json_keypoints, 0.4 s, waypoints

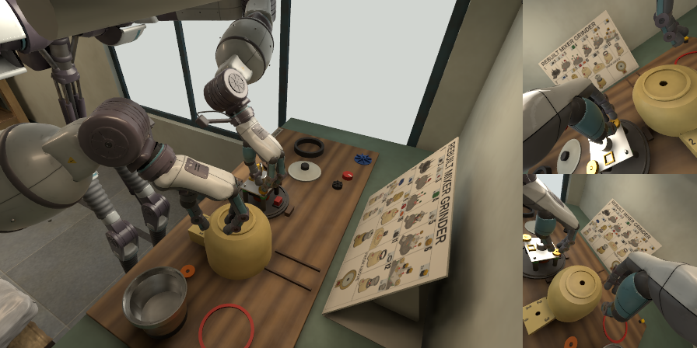R 745 -215 197, 0 0 -100, 86 51 1, 27, tips 22 34 153, 33 82 155, 9 82 155. L 723 9 130, -1 -1 -100, -100 1 1, 7, tips 21 -45 153, 34 -71 155, 9 -75 156. Base. Camera 1026 -508 629, -40 67 -62, 87 50 -2
{"right": {"points": [744.6, -215.4, 316.8, 724.7, -226.9, 196.6, 765.6, -202.8, 196.9], "thumb": [21.6, 33.9, 152.8], "index": [33.5, 81.7, 154.7], "middle": [8.9, 81.8, 154.6]}, "left": {"points": [723.7, 9.8, 249.7, 709.3, 9.1, 129.8, 736.4, 8.9, 129.6], "thumb": [21.2, -45.3, 153.0], "index": [33.8, -70.6, 154.6], "middle": [9.4, -74.9, 156.5]}, "base": [0.0, 0.0, 0.000]}

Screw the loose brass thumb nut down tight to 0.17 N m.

{"right": {"points": [744.9, -216.6, 316.0, 724.7, -228.1, 195.8, 765.9, -203.8, 196.1], "thumb": [21.7, 33.8, 152.8], "index": [32.5, 81.8, 154.8], "middle": [8.9, 82.9, 154.7]}, "left": {"points": [722.5, 3.8, 251.7, 714.2, -4.2, 131.6, 732.1, 13.3, 131.8], "thumb": [21.1, -44.4, 152.9], "index": [33.7, -70.4, 154.5], "middle": [9.6, -71.4, 155.1]}}
